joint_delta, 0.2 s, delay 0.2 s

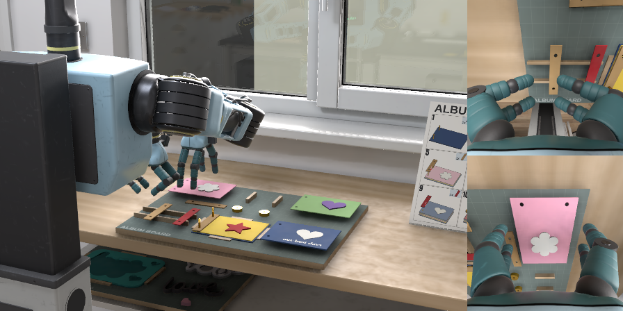R joints 68 4 -70 58 -118 93 -132, 552 -18 861, 0 0 -100, 100 1 0, 112, tips 19 -64 131, 19 65 131, -19 65 131, -19 -64 131. L joints 62 21 -79 111 -114 99 -4, 360 11 870, 0 0 -100, 0 -100 0, 28, tips 19 22 109, 19 -22 110, -19 -22 109, -19 22 109. Torso joints 686. Base. Camera -1130 -885 1513, 87 40 -30, 41 -91 -1

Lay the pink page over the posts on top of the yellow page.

R489491492480494480498500t500500500m500500500r500500500 L500500500500500500500501t500500500i500499500m500500500r500500500 B500500500
